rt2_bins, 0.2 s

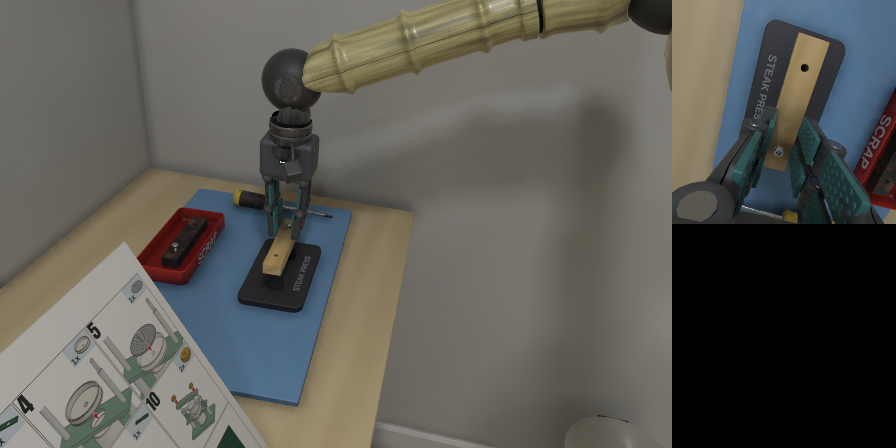R 744 -417 903, 1 1 -100, 95 33 2, 24. Base. Camera 346 209 1360, 38 -76 -53, -88 -48 7

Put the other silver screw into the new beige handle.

0 135 133 138 128 128 128 199 128 128 128
